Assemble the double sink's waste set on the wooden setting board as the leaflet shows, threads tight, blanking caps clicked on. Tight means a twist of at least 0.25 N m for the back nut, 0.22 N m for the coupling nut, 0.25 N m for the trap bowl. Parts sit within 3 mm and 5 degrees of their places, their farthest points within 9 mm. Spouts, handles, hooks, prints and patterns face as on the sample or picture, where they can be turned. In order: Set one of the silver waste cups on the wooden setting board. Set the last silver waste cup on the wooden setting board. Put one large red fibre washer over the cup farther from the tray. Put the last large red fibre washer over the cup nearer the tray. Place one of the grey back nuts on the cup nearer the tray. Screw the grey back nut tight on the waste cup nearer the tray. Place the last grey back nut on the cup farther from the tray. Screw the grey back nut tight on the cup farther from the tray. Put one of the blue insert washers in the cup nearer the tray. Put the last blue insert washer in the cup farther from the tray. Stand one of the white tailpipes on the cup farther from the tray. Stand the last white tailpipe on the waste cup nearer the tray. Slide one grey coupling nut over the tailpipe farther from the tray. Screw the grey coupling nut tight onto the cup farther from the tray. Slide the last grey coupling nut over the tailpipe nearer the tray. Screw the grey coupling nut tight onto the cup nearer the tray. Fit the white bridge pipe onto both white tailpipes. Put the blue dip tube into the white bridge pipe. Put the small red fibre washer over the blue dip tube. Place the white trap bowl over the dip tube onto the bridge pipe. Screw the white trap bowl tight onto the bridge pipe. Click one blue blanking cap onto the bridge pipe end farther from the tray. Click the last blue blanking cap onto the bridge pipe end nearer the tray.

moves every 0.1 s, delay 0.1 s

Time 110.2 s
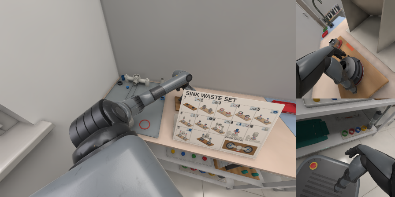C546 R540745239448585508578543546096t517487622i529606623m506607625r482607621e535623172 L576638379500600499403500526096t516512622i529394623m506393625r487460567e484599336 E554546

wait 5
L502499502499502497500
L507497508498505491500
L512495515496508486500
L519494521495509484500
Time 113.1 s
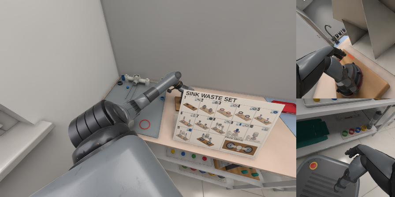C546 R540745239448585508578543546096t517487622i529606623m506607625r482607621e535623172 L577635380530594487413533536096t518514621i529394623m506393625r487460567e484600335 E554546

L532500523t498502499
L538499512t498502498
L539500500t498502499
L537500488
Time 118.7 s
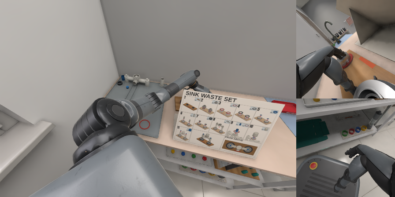C546 R540745239448585508578543546096t517487622i529606623m506607625r482607621e535623172 L603635373530595488413532537096t515514621i529394623m506393625r487460567e501597332 E554546

L477500468t502498501
L468500476t502499501
L462500487t502500500
L461501500
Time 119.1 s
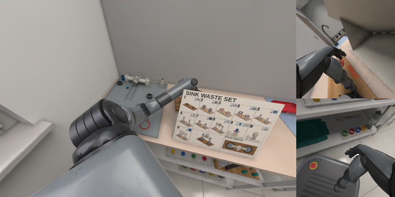C546 R540745239448585508578543546096t517487622i529606623m506607625r482607621e535623172 L593635361530595488413532537096t516510623i529394623m506393625r487460567e485608327 E554546

L462501512t502503499
L468500523t501504499
L477500531t501505499
L488500537
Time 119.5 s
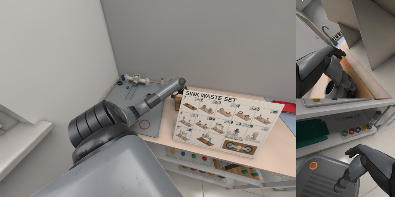C546 R540745239448585508578543546096t517487622i529606623m506607625r482607621e535623172 L578635367530595488413533536096t519511623i529394623m506393625r487460567e478608328 E554546

L500500540t499503499
L509500534t498502499
L512499525t497502499
L508500511501500502500
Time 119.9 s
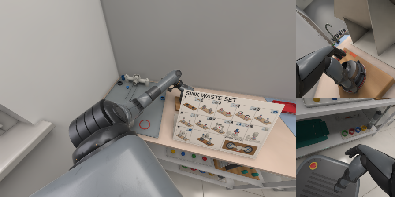C546 R540745239448585508578543546096t517487622i529606623m506607625r482607621e535623172 L578636382530594487413533536096t519514622i529394623m506393625r487460567e486600335 E554546

L499501498502500505500t497500500
L493504490504500508500
L493506488506500512500t500499501
L497508490506500514500t501499501
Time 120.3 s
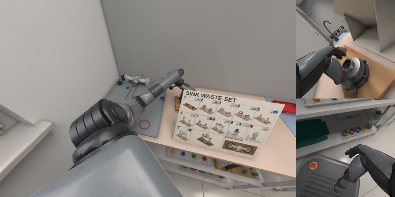C546 R540745239448585508578543546096t517487622i529606623m506607625r482607621e535623172 L577637381521597491410523538096t516514621i529394623m506393625r487460567e485600335 E554546

L501509495506500515500
L502506499505500511500
L501502500
L500500499501500501500
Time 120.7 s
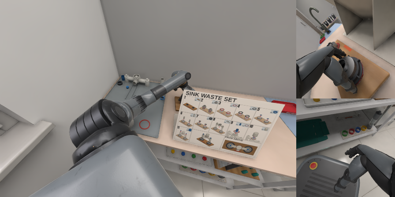C546 R540745239448585508578543546096t517487622i529606623m506607625r482607621e534623172 L576640380503600499408503539096t517513622i529394623m506393625r487460567e487598336 E554546

hold
hold
hold
Lt500497501i500502501m500501500
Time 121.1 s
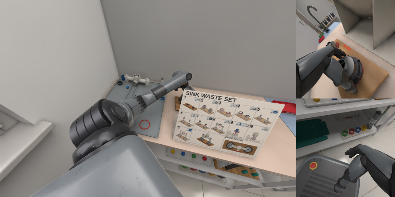C546 R540745239448585508578543546096t517487622i529606623m506607625r482607621e535623172 L577640379503600499408503539096t517513622i529394623m506393625r487460567e487598336 E554546

Lt500488502i499510502m500505500
hold
Lm500504500
Lt500499501i500503500m500504500
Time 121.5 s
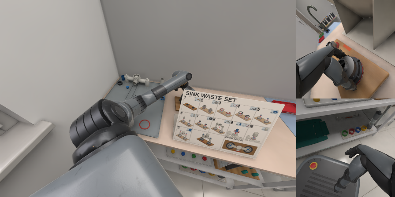C546 R540745239448585508578543546096t517487622i529606623m506607625r482607621e535623172 L577640379503600499408503539089t517505623i528403625m506397625r487460567e487598336 E554546

L501502500i500498500m500504500
L501504500m500505500
L500506500t500499500m500505500
L500507500m500505500
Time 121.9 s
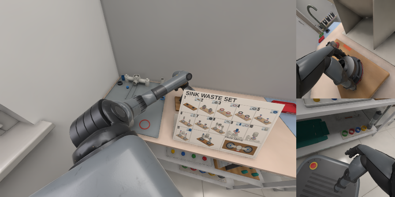C546 R540745239448585509578543546096t517487622i529606623m506607625r482607621e535623172 L577640380503600499408503539089t517507623i528401625m506402625r487460567e487598336 E554546

Lm500505500
L499507501m500505500
L499508501m500505500
Lt500497501m500505500
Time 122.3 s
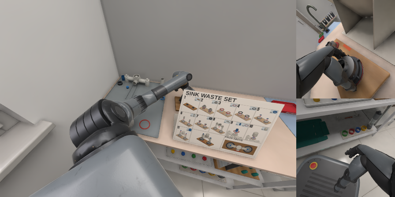C546 R540745240448585509578543546096t517487622i529606623m506607625r482607621e535623172 L577641380503600500408503539090t517509622i528401625m506405624r487460567e488598336 E554546

L499509501m500505500
Lm500505500
L498509501t500493502m500501501
L498509501t500487503i500503501m500504501r500500499
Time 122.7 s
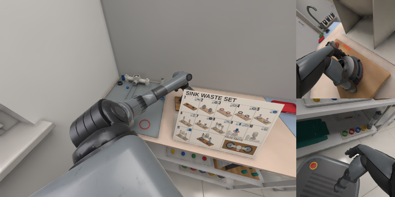C546 R540745240448585509578543546096t517487622i529606623m506607625r482607621e535623172 L577641380504600500408503539092t516511622i528401625m506405624r487460567e488599336 E554546

L499509500499500501500r500500498
L499510500499501501500
L499510500499506501500r500500498
L499510500500512502500
